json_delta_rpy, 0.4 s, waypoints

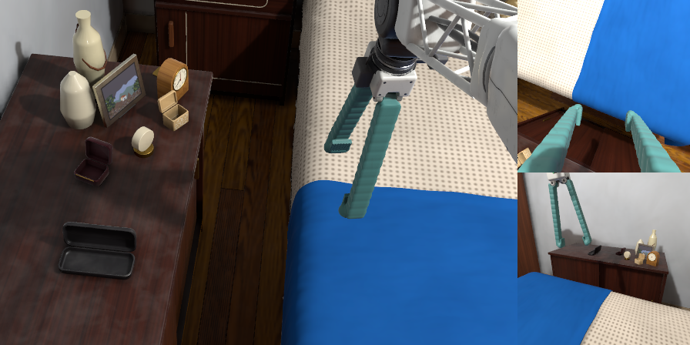R 232 -859 200, 7 -13 -99, -23 96 -14, 114. Camera 383 8 1154, 1 -67 -75, -99 -8 6

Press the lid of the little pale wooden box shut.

{"arm": {"position": {"x": 80.3, "y": -62.3, "z": -17.7}, "rotation": {"roll": -5.4, "pitch": -2.7, "yaw": 7.4}, "grip": 0.29}}
